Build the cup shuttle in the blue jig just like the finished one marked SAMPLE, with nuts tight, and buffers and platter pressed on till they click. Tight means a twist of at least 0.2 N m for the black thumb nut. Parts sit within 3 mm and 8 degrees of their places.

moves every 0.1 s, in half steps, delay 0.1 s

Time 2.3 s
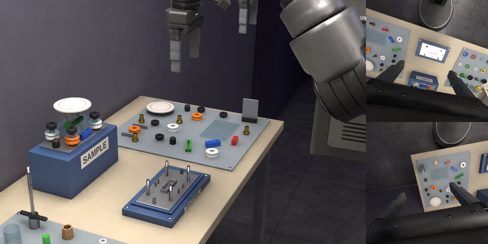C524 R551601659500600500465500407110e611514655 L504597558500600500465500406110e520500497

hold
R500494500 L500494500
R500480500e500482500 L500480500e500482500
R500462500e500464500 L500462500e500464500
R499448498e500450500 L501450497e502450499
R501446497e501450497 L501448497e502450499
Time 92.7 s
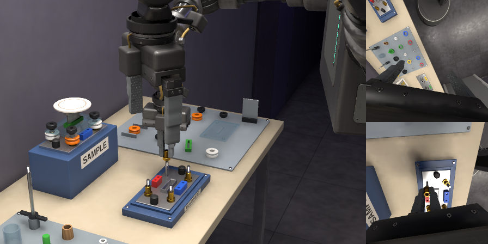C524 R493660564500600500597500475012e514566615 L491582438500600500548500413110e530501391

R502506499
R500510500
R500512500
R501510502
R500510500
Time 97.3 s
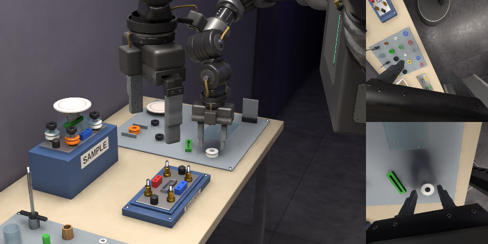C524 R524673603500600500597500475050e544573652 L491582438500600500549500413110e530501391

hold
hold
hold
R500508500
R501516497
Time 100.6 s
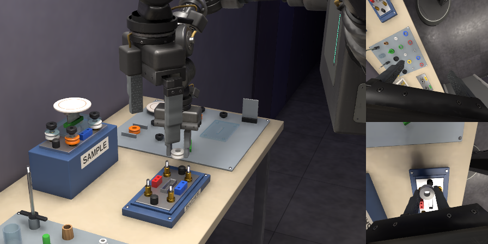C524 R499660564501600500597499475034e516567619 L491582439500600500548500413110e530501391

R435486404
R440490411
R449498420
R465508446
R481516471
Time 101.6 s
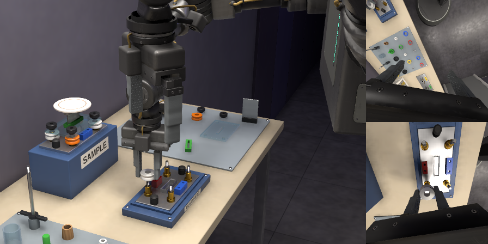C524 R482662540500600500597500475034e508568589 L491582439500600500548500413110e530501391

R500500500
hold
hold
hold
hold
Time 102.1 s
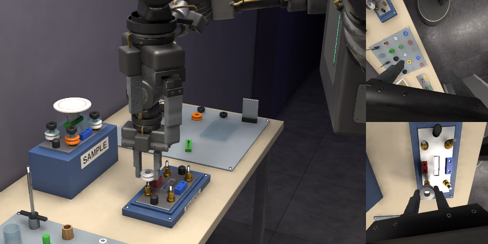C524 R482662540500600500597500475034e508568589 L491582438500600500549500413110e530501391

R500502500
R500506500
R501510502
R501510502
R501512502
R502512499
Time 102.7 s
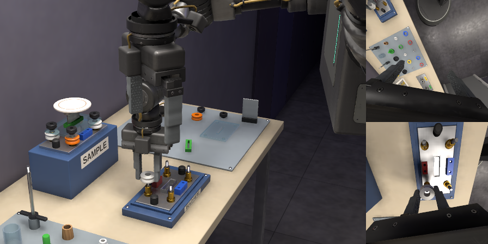C524 R482663540500600500597500475034e508570589 L491582438500600500549500413110e530501391

R502512499
R500510500
R500510500
R500512500
R500512500
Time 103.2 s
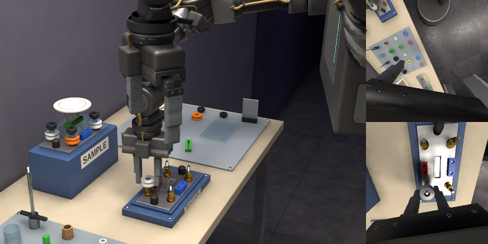C524 R482666540500600500597500475034e508572589 L491582438500600500548500413110e530501391

R500512500
R500512500
R500512500
R500512500
R500510500e499502494
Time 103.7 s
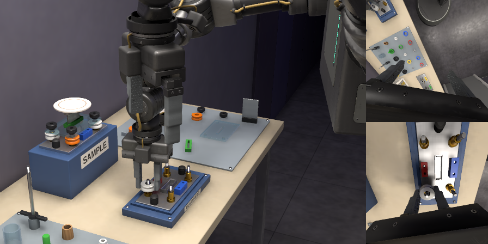C524 R482669540500600500597500475034e508574588 L491582438500600500548500413110e530501391

R502510499e499502494
R500508500e498498496
Re499502498
hold
hold
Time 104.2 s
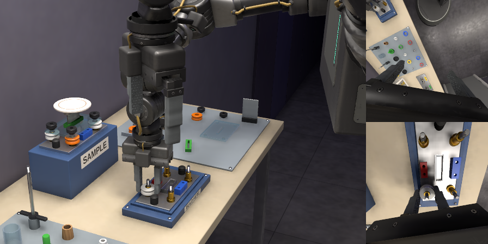C524 R483671540500600500597500475034e508574587 L491582438500600500549500413110e530501391

hold
R500500500
hold
hold
hold
R500500500500500500510
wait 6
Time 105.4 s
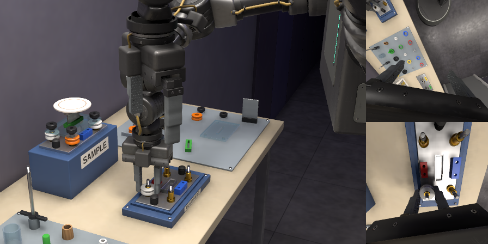C524 R482671540500600500597500475034e508574587 L491582438500600500548500413110e530501391

hold
hold
R501488502
R500472504500500500507
R496458526
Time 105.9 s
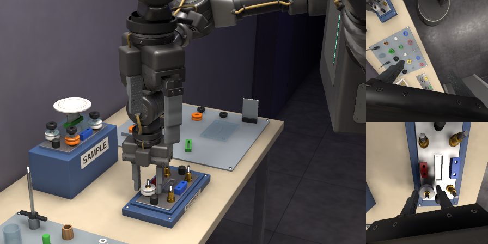C524 R482669540500600500597500475051e508573588 L491582438500600500548500413110e530501391

R492452556
R487466589500502500500
R485488608500504500500
R484506617500506500500
R484512615500506500500e522494573
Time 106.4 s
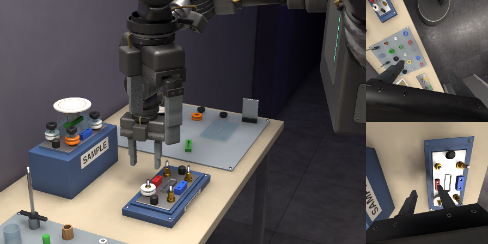C524 R479663561500600500596500473051e511567606 L491582439500600500548500413110e530501391

R483514613500508500500
R483512613500508500500
R484512615500508500500
R484512615500506500500
R484514617500506500500
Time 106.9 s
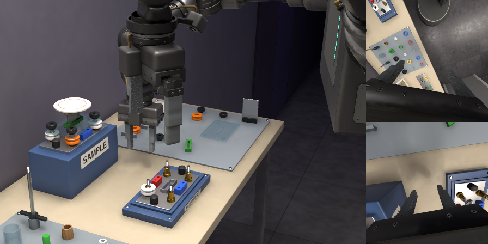C524 R475666587500600500595500468051e516567619 L491582438500600501549500413110e530501391

R484514615500506500500
R483512613500506500500e518498529
R483510613503506501500
R483510613503506501500
R483514613500508500500
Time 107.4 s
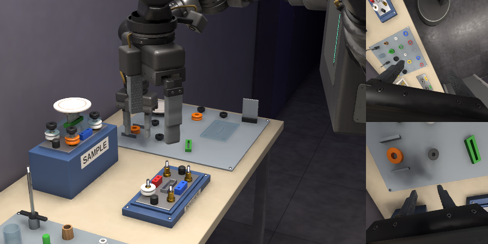C524 R470669616500600500593500463051e521568628 L491582438500600500548500413110e530501391

R483514609500506500500
R485514599501504502500
R490514575
R494514544
R497510519
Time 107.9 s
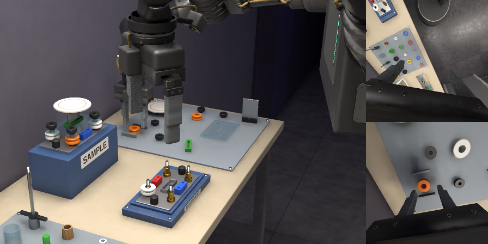C524 R467673640500600500591500459051e521575625 L491582439500600500548500413110e530501391

R499504507
R499500503
hold
hold
R500508500
R498516501
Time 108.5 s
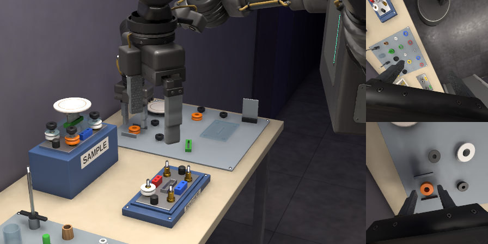C524 R466673641500600500591500459051e520576624 L491582438500600500548500413110e530501391

R498522501
R497522499
R500518500
R500512500
R500504500500502500500
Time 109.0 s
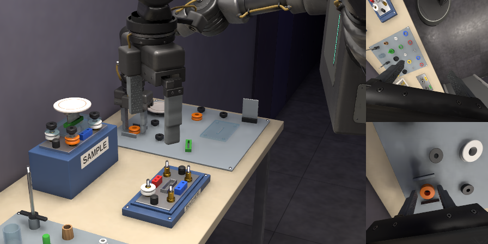C524 R466678641500600500591500460051e519581620 L491582438500600500548500413110e530501391

hold
hold
R500500500500500500474
hold
hold
hold
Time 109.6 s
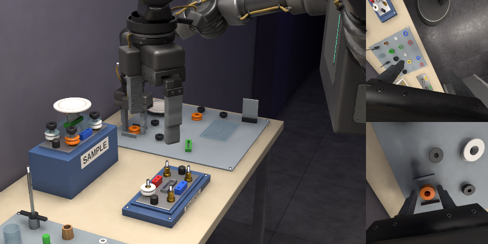C524 R466679641500600500591500459044e519582619 L491582438500600500548500413110e530501391

hold
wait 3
R500486500
R502470495
R510454469
R520448436e523432566
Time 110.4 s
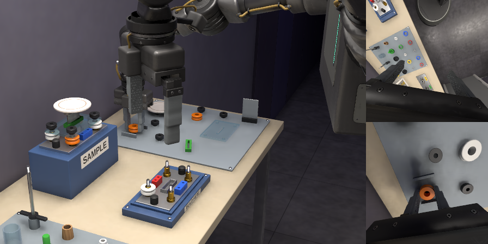C524 R466675640500600500591500459034e521576625 L491582438500600500548500413110e530501391

R525454410
R528470396
R529482388
R529486388
R529486388
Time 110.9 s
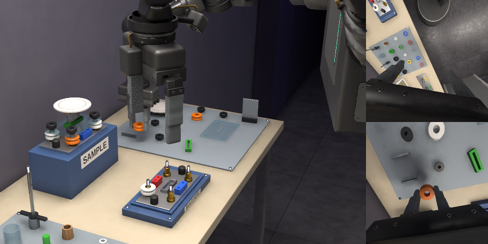C524 R473667616499600501591501459034e524567632 L491582438500600500549500413110e530501391

R530486390e484492479
R531486389
R531486389
R530486390
R530486390
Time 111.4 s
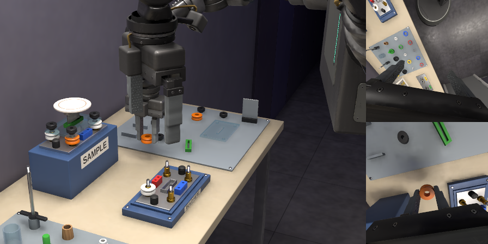C524 R480664591500600500591501459034e520567627 L491582438500600500549500413110e530501391

R530486390
R530486390e469500437
R531486389e464484424
R531486388e467478421
R531486389e469486417
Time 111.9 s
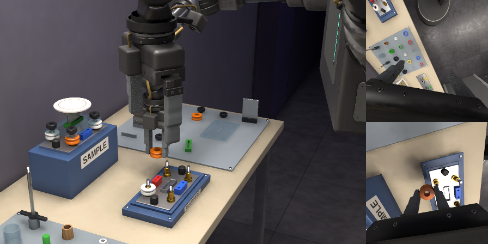C524 R488660564500600500591500458034e513566613 L491582439500600500548500413110e530501391

R529488393e475492415
R528494397e479486413
R523498411e484488415
R517510440e492502442
R508516468
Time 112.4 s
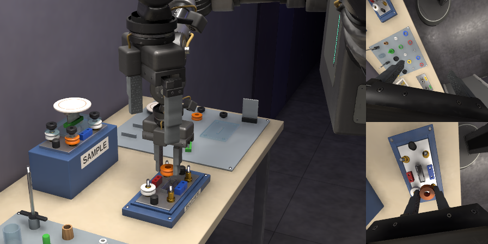C524 R495658536500600500591500459034e507563588 L491582438500600500548500413110e530500391

R505518491
R500510500
R501508502
hold
hold
